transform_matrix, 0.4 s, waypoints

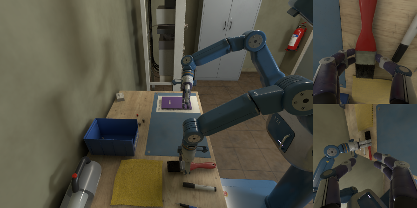R 585 -112 211, 7 82 -57, -5 -57 -82, 41, tips 0 -30 145, 12 28 146, -12 29 147. L 598 114 29, 6 -7 -100, -7 100 -7, 45, tips 0 33 145, 12 -29 146, -12 -29 146. Camera 672 555 683, 8 -81 -58, -100 -7 -3
right matrix: 0.996 -0.050 0.071 0.585 -0.087 -0.570 0.817 -0.112 0.000 -0.820 -0.572 0.211; gripper: 0.041; thumb: 0.000 -0.030 0.145; index: 0.012 0.028 0.146; middle: -0.012 0.029 0.147
left matrix: -0.996 -0.066 0.056 0.598 -0.070 0.995 -0.071 0.114 -0.051 -0.074 -0.996 0.029; gripper: 0.045; thumb: 0.000 0.033 0.145; index: 0.012 -0.029 0.146; middle: -0.012 -0.029 0.146

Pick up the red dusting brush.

right matrix: 0.996 -0.049 0.072 0.584 -0.087 -0.570 0.817 -0.112 0.001 -0.820 -0.572 0.212; gripper: 0.042; index: 0.012 0.029 0.146; middle: -0.012 0.029 0.146
left matrix: -0.976 -0.217 0.017 0.604 -0.217 0.969 -0.116 0.113 0.009 -0.117 -0.993 0.075; gripper: 0.030; thumb: 0.000 0.009 0.138; index: 0.012 -0.012 0.141; middle: -0.012 -0.011 0.141
